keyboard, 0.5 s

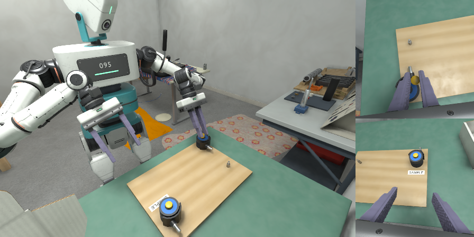R -186 374 437, 48 81 -32, -77 22 -60, 82. L 96 436 609, 31 86 -41, -79 -1 -62, 20. Camera 1340, -2 51 86, 100 3 0

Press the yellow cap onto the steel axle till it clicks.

L> d13 f6 w8 x12
